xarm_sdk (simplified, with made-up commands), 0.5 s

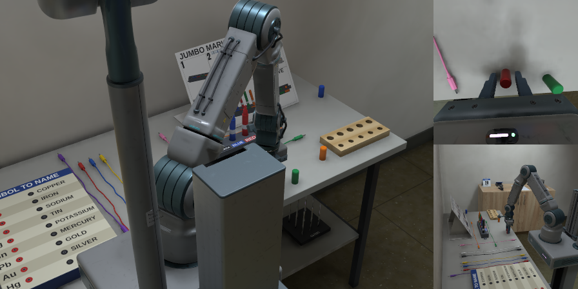R 241 -380 26, 0 1 -100, -3 -100 -1, 37. Base. Camera -733 430 1055, 68 -45 -58, -56 -83 -2
arm.set_servo_cartesian([240.6, -380.2, 26.3, -179.7, 0.2, -1.9])
arm.set_gripper_position(286)
base.move(0.0, 0.0, 0.0)

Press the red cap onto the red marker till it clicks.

arm.set_servo_cartesian([241.0, -380.4, 33.1, -179.7, 0.2, -2.1])
arm.set_gripper_position(0)
base.move(0.1, 0.0, 0.0)
